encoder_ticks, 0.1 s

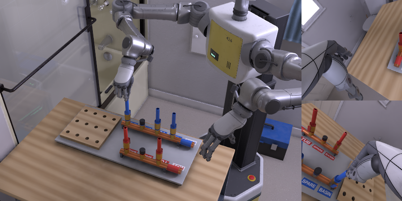R joints 80 54 -74 122 58 -63 58, 618 -43 207, 1 0 -100, 82 57 1, 0, tips 17 44 134, 18 56 136, 7 47 79, -11 44 70. L joints 21 108 -12 105 -83 58 -160, 524 457 304, 0 0 -100, -100 0 0, 104, tips 9 10 133, 25 -112 135, 6 -113 135, -11 -113 131. Torso joints 702. Base. Camera 1162 1071 1230, -39 -66 -64, -86 52 0
2955,2658,1210,3437,2711,1328,2712,0,17,44,134,18,56,136,7,47,79,-11,44,70,2290,3273,1908,3248,1107,2713,232,104,9,10,133,25,-112,135,6,-113,135,-11,-113,131,702,0,0,2048

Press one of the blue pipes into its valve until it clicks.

2940,2651,1196,3428,2692,1339,2712,0,19,59,129,21,40,130,7,47,76,-11,44,67,2305,3254,1907,3243,1093,2733,234,104,9,10,133,25,-112,135,6,-113,135,-11,-113,131,702,0,0,2048
